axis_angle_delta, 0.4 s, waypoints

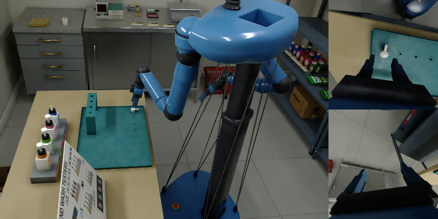R 211 -215 78, 52 0 -85, 0 100 0, 94. L 470 167 70, 14 16 -98, -76 65 -1, 48. Base. Camera -662 1274 1160, 51 -63 -58, -74 -66 7

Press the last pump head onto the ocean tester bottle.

right position: 0.0 0.0 0.0; rotation: 0.67 0.61 0.43 0.7
left position: 0.0 0.3 -1.4
base: 0.0 0.0 0.0
